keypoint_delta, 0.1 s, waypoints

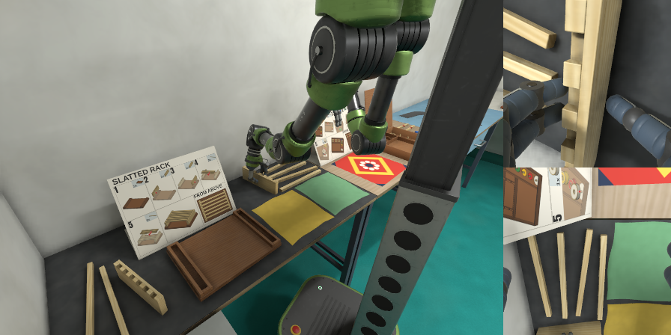R 370 459 1253, 0 100 0, 68 0 -73, 126, tips 0 -75 146, 12 74 147, -12 74 147. L 26 681 1064, 22 95 24, -65 33 -69, 32, tips 0 25 145, 12 -24 146, -12 -24 146. Base. Camera 734, -1 51 86, 100 2 0

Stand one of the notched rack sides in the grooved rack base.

R500501502t500500500i500500500m500500500 L501502500496501499501497505t500499501i500501501m500501501 B500500500
